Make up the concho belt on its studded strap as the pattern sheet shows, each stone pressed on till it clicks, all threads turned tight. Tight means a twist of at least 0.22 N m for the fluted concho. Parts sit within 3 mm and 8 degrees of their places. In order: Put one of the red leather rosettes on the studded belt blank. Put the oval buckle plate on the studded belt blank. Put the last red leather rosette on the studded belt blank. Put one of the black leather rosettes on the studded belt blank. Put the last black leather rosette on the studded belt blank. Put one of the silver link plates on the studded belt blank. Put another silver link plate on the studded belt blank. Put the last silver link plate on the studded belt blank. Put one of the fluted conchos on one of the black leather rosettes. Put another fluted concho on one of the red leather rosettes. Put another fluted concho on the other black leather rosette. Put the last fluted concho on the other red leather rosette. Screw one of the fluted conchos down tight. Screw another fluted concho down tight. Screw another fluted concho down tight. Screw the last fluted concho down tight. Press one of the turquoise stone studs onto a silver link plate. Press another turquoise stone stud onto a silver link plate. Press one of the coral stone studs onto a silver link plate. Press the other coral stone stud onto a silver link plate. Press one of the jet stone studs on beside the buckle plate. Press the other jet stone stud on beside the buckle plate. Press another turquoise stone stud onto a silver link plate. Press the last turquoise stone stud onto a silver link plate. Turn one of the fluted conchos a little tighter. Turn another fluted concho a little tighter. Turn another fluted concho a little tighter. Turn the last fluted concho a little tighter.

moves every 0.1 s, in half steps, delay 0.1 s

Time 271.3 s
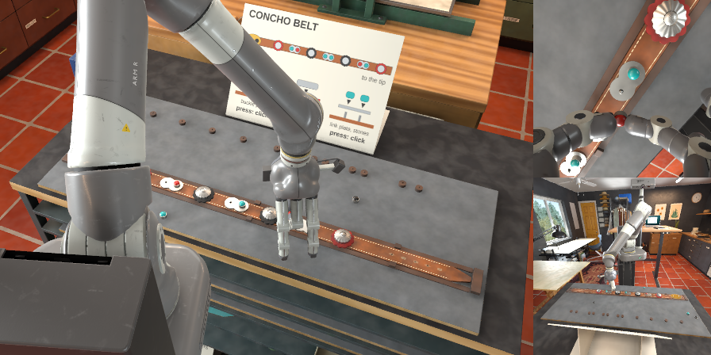C547 R517729437499600500508500400007t500482658i530596675m500513660r470596676e451587429

hold
hold
R500500500500500500500
hold
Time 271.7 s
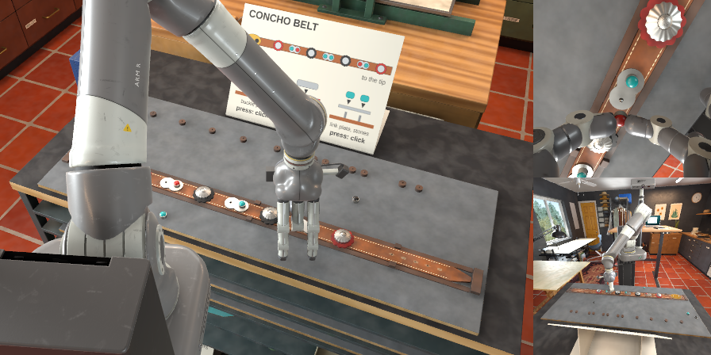C547 R518731438500600501502501400007t500482658i530596676m500513660r470595676e451589430

hold
R507506500
R516512501
R516514501
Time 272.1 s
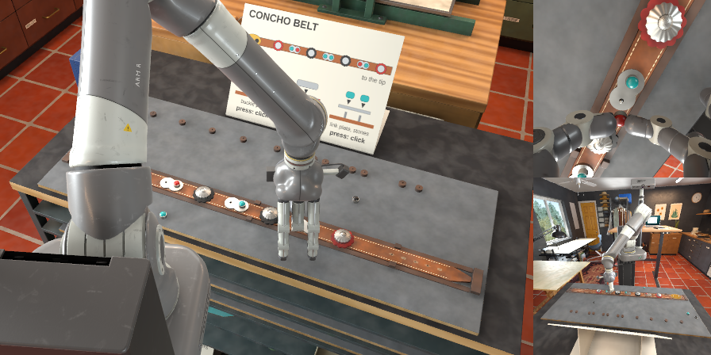C547 R519731438500600501502501400007t500482658i530596676m500513660r470595676e452590431

R509512501
R503510499
R501510498
R500512500
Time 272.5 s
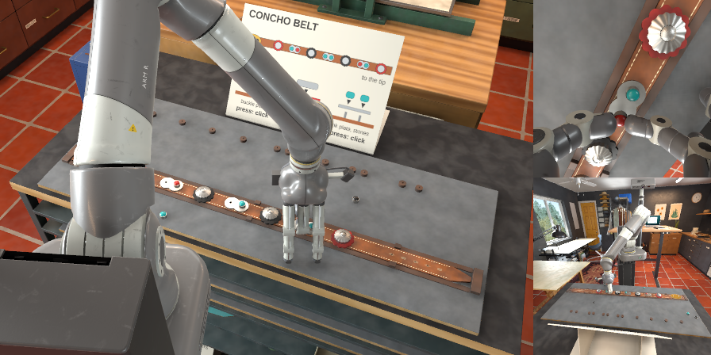C547 R521734438500600500502500400007t500482658i530596676m500513660r470595676e455592433

R500512500
R500508500
hold
hold
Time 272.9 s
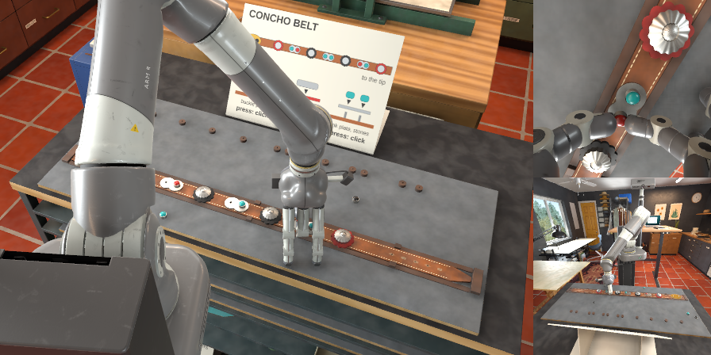C547 R521736438500600500502500400007t500482658i530596676m500513660r470595676e456593434

R500506500
R500512500
R500516500
R500518500
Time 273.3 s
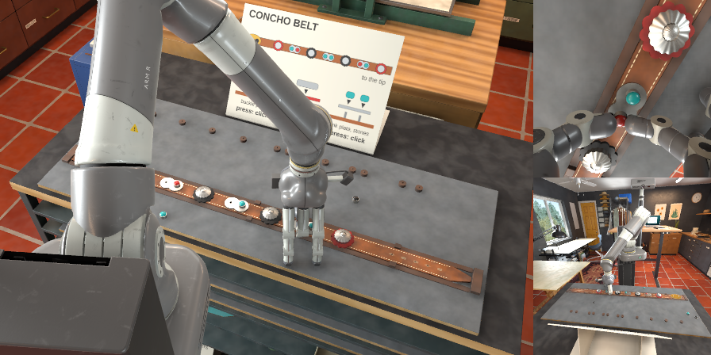C547 R521736438500600500502500400008t500482658i530596675m500513660r470595676e455594434

R500520500
R500520500
hold
hold
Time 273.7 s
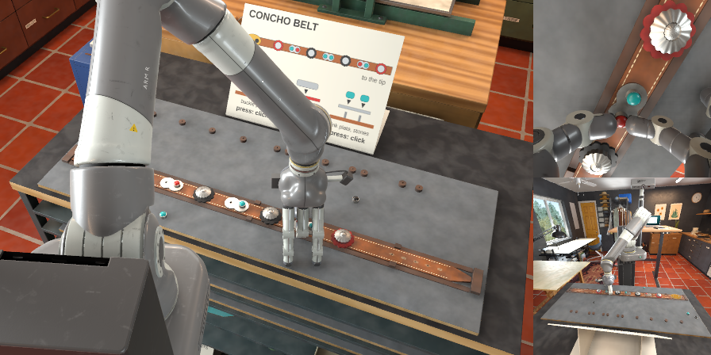C547 R521737438500600498502498400008t500482657i530596675m500514659r470596676e455595435

R501510498t500503499m500494498r500499500
R501504498t500500501i500500501m500499500r500500501
R501500498t500498500i500501500m500501500r500501500
R501500498t500497500i500500499m500503500r500499500
